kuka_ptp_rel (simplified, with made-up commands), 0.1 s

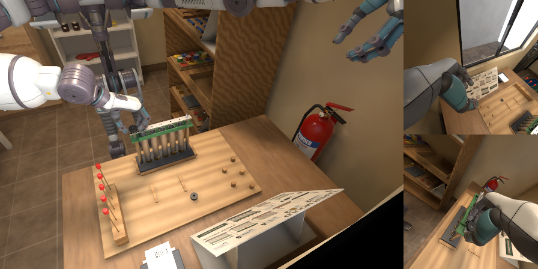R joints 89 43 -92 116 94 -51 -26, 511 11 247, 2 0 -100, -7 100 -1, 31, tips 21 32 153, 33 83 154, 9 84 155. L joints 101 37 -19 27 59 -106 -12, 809 541 596, -26 -47 -85, -96 20 18, 42, tips 22 -27 153, 30 -89 155, 6 -89 154. Torso joints 561. Base. Camera 1145 -17 807, -63 32 -71, 41 91 4

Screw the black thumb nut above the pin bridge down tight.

R: PTP_REL {A1 -0.98, A2 -0.93, A3 1.31, A4 -1.48, A5 2.51, A6 -2.84, A7 -5.93}
R: GRIP(25.8)
R: SET_thumb({thumb_x 0.8, thumb_y 4.3, thumb_z 0.0})
R: SET_index({index_x 0.0, index_y -2.6, index_z 0.0})
R: SET_middle({middle_x 0.0, middle_y -3.0, middle_z 1.0})
L: PTP_REL {A1 -0.04, A2 0.01, A3 0.02, A4 0.09, A5 0.02, A6 -0.02, A7 0.05}
